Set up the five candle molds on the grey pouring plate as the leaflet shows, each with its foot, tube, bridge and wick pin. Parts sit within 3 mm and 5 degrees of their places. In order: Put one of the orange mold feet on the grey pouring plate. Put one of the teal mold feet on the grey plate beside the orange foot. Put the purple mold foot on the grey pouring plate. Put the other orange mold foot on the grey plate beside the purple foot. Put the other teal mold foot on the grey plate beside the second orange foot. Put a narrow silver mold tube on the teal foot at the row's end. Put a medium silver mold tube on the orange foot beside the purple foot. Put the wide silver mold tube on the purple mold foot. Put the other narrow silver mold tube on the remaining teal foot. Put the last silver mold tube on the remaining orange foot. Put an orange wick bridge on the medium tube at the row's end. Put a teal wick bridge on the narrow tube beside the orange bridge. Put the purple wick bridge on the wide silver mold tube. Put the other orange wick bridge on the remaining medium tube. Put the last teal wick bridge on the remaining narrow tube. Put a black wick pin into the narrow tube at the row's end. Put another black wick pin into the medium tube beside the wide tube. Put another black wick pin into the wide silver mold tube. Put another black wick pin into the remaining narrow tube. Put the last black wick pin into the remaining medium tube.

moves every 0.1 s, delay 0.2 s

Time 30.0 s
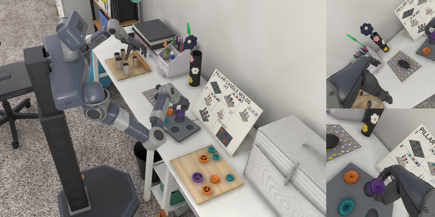C540 R515812613500600499576501565041t515518624i524574625m506575625r490542556l478542551e480772519 L451760682500600500406500465096t515512623i523394624m506394625r490460566l478461560e367754694

R499500499
hold
R499501499
R499507498
R500515498501500499500
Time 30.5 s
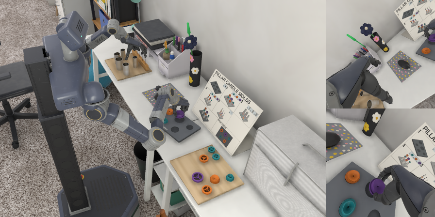C540 R515813614500600500576501565041t515518624i524574625m506575625r490542556l478542551e480772519 L451760682500600500406500465096t515512623i523394624m506394625r490460566l478461560e367754694

R500517498
R500516498
R500512499t500518497i500491499r499501500
R499509499
